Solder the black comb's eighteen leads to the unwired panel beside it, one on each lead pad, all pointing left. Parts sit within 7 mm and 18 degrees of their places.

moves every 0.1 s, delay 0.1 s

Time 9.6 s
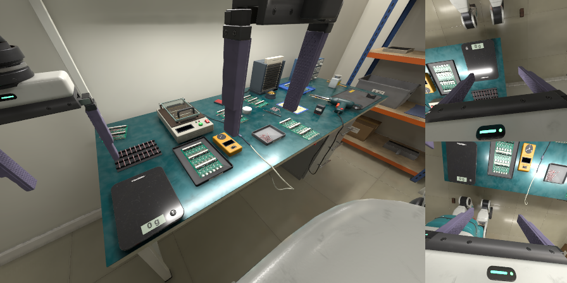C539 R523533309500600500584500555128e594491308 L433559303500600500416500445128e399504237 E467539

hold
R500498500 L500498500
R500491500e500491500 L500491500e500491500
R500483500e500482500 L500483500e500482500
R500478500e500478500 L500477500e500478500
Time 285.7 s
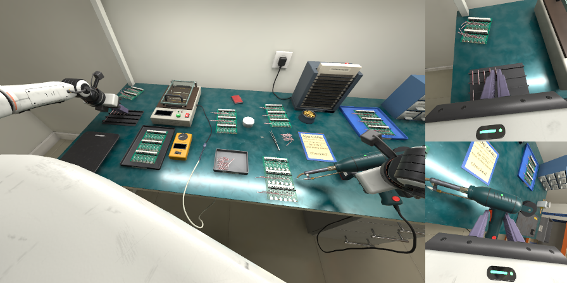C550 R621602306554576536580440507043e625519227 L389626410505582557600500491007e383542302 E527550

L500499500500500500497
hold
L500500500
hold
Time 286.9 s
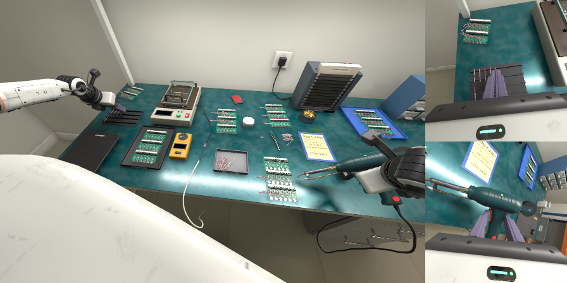C550 R621602306554576536580440507043e625519227 L389622407505582557600500491001e381539299 E527550

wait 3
R499490500 L500491500
R499481500 L503481498500501500500
R496474503 L517478492499505500500
R491473507 L533480485498509500500
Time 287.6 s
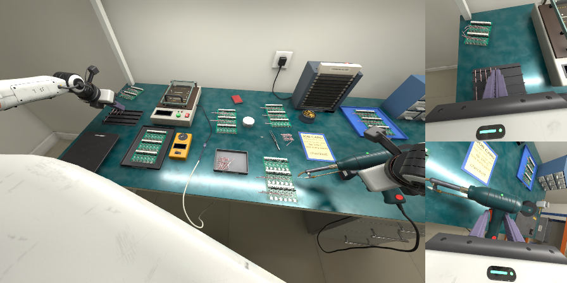C550 R620598306554576536580440507043e625518226 L389618407505582557600500490001e380538297 E527550

R483479514 L545487479497512500500
R477487518 L552494476497514501500
R475494520 L555499475496515501500
R474498521500499500500 L553500475496515500500
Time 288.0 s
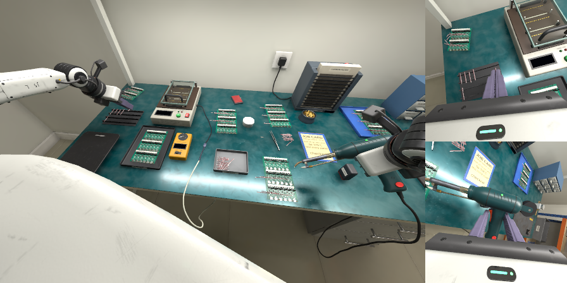C550 R614590312554576536580440507043e622513232 L407612398514584552596501473001e378535294 E527550

R474504521 L551501475496516500500
R476509519 L550501476497516501500
R482518514 L549501477497515501500
R489525509 L547501477496515502500
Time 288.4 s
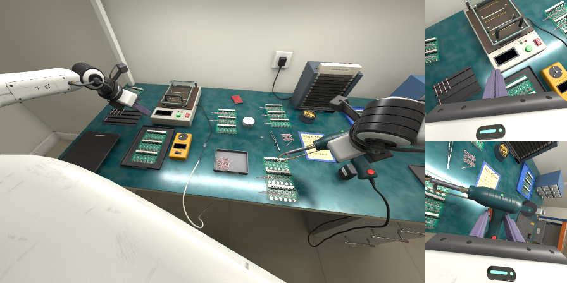C550 R603591320554576535580440508043e614514245 L430612388524587544588500452001e378536295 E527550

R495524504 L546500477497515502500
R498518501 L546500477497515502500
R499509500 L545501477497515502500
L544500478497515502500e513507517
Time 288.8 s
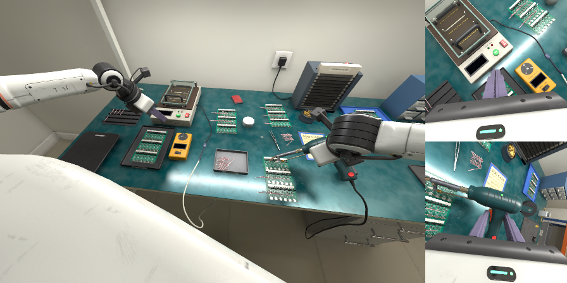C550 R600601323554576536579440508043e612519251 L451612378529590533574501433001e382539300 E527550

L544500478497515502500e516507519
L544500478498515502500e518507520
L544501478498515502500
L544500478498515502500
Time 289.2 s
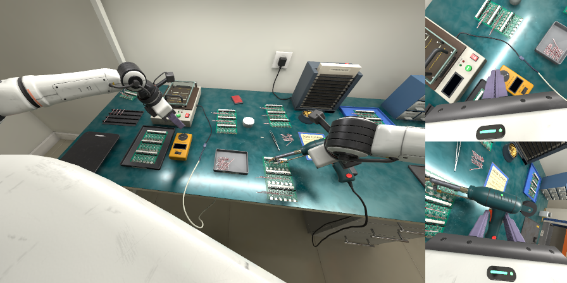C550 R599602323554576536580440508043e612520251 L471613368532592523557500418001e389542308 E527550

L544500477498516503500
L545500477498515503500
L546500477499515503500
L546500477499515503500
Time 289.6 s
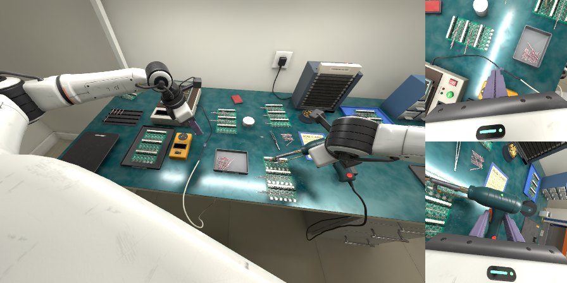C550 R599602323554576536580440508043e612520251 L490613358532594512536500407001e400546318 E527550

L547501477499515503500
L548501476499515503500
L551500475500515503500e549502517
L553501475500514503500e552501514
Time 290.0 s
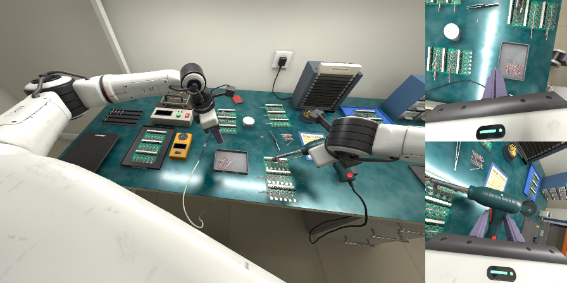C550 R599602323554576536580440508043e612520251 L511613348529596504514500401001e419550327 E527550

L554505474500514503500e557503510
L554509475500513502500
L548514481501508501500
L538519488
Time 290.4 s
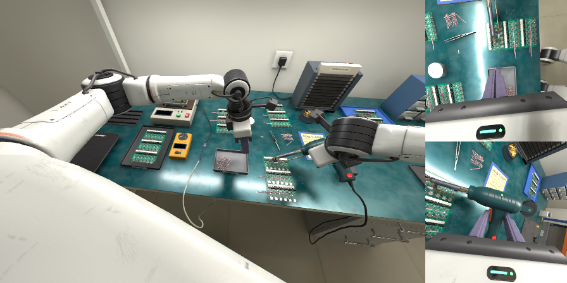C550 R599602323554576536580440508043e612520251 L535615337525597498492499400001e444551332 E527550

L526519494
L515516498500499499500
L506509500
hold
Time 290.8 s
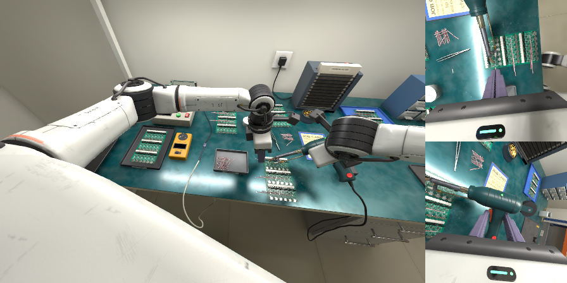C550 R599602323554576536580440508043e612520251 L548623333524597497490500401001e457555330 E527550

L500500500
L500500500
hold
hold
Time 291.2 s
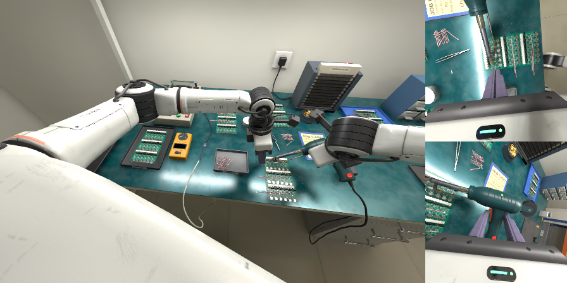C550 R599602323554576536580440508043e612520251 L548624333524597498490500400001e457555330 E527550

hold
hold
R499502500 L501503499
R498504500 L502506499
R497505500 L502507499
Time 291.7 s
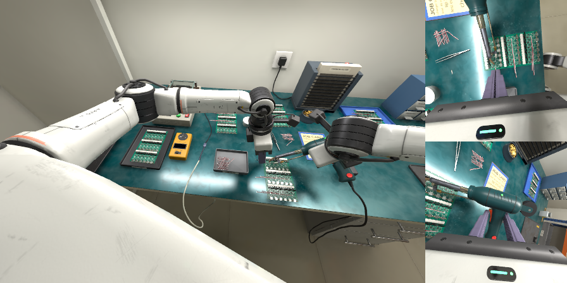C550 R599602323554576536580440508043e612520251 L549624333525597498490500400001e457556330 E527550

R497505500 L501506499
R498505500
R499504500
R499502500
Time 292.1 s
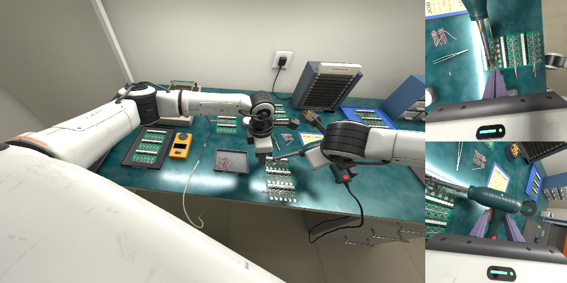C550 R598605323554576536580440508043e611521252 L549626333525597498490500400001e458557329 E527550

hold
hold
hold
hold
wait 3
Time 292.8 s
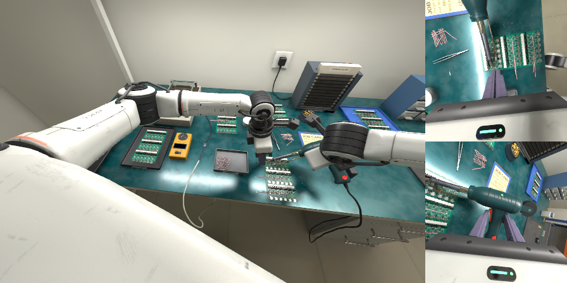C550 R598605323554576536580440508043e611522252 L549626333525597498490500400001e457557330 E527550

hold
hold
hold
hold
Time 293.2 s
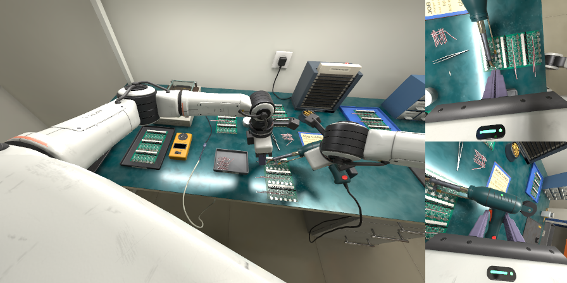C550 R598605323554576536580440508043e611522252 L549626333525597498490500400001e457557330 E527550

hold
R500499500
R503495500
R506491499500500499500
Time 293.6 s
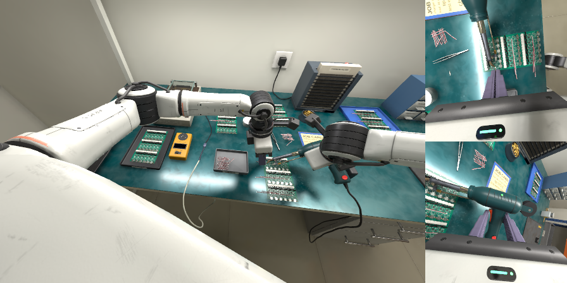C550 R598605323554576536580440508043e611522252 L549626333525597498490500400001e457557330 E527550

R511490498
R513493497 L500502500
R509496499
hold
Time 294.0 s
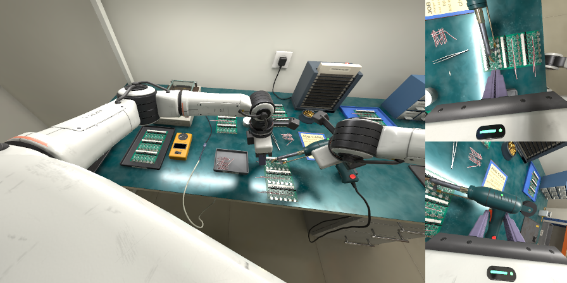C550 R602602322554576536579440508043e613520249 L549626333525597498490500400001e457557330 E527550

hold
hold
hold
hold
